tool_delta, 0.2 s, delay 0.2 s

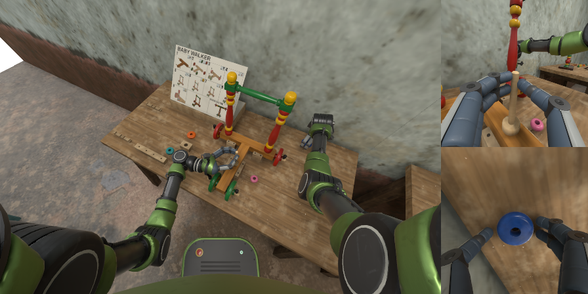R 481 824 557, -2 100 -2, -67 -3 -75, 66, tips 0 -42 145, 12 41 147, -12 41 147. L 60 672 388, 92 -13 36, 36 2 -93, 6, tips 0 12 145, 12 -11 146, -12 -11 146. Base. Head 0 57. Camera 841, 0 84 54, 100 0 0

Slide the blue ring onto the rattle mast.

R501500503500500501490t500504500i500496500m500496500 L499501499500500500494t500499500i500500500m500501500 B500500500
